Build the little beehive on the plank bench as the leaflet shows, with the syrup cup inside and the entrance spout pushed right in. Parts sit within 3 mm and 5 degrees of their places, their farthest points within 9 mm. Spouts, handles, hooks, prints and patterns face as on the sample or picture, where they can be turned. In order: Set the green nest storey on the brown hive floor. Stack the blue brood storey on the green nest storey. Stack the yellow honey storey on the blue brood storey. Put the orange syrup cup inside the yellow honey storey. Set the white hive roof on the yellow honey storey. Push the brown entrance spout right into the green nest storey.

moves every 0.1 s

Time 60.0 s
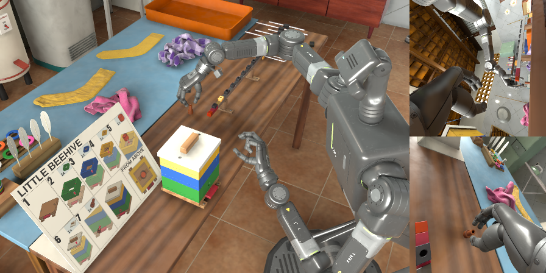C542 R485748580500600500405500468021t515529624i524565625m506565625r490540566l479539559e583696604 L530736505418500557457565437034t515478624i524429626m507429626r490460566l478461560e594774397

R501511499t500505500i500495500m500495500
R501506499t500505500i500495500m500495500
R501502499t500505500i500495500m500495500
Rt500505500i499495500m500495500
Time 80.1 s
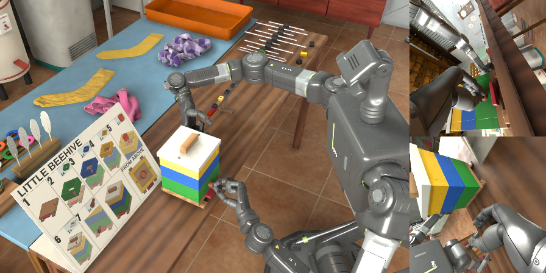C542 R502735526582500443463577448025t515527624i523567625m506567625r490540566l479540559e547706579 L510748467413501549453526416000t514457622i524453625m505451624r490457555l478458549e595764371

L507499496r500501503l501501503
L516499491t502494497i500498500m501499499r500501504l501501503
L524499487t501515502i501486501m502485502l501502504
L528499485t500525503i500481501m502479502r500502507l500501504
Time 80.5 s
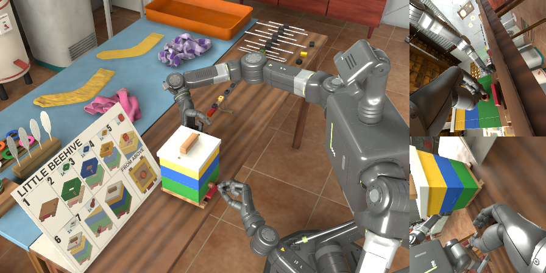C542 R501736526582500443463577447025t515527624i523567625m506567625r490540566l479540559e547706579 L514748464412501548454526415000t515454621i525448625m505448623r490458560l479460554e601763368

L526499486t500523504l500501503
L521499488i499489500m501490501r500501505
L515499491l500500502
hold
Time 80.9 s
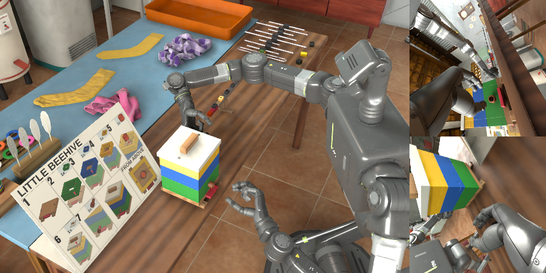C542 R501736526582500443463577447025t515527624i523567625m506567625r490540566l479540559e547706579 L523748459412500548454526415031t515476625i524431626m506430625r490460566l478461557e610762364

Ll500500502
hold
Ll501500501
hold
